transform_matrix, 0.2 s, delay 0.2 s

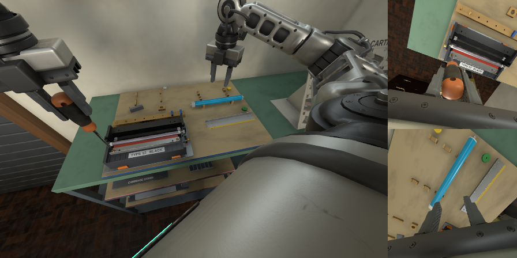R 402 -403 148, 0 0 -100, -94 -34 0, 45. L 411 31 230, 0 -1 -100, -28 -96 1, 33. Base. Head -38 51. Camera 100 -46 419, 50 -38 -78, -61 -79 0
right matrix: 0.340 -0.941 -0.003 0.402 -0.941 -0.340 0.000 -0.403 -0.001 0.003 -1.000 0.148; gripper: 0.045
left matrix: 0.959 -0.285 -0.002 0.411 -0.285 -0.959 -0.008 0.031 0.000 0.008 -1.000 0.230; gripper: 0.033
base: 0.000 0.000 0.000
head: -0.656 0.894

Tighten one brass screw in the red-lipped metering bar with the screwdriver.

right matrix: 0.340 -0.941 -0.003 0.402 -0.941 -0.340 0.000 -0.403 -0.001 0.002 -1.000 0.148
left matrix: 0.836 0.549 0.004 0.411 0.549 -0.836 -0.008 0.031 -0.001 0.009 -1.000 0.231; gripper: 0.000
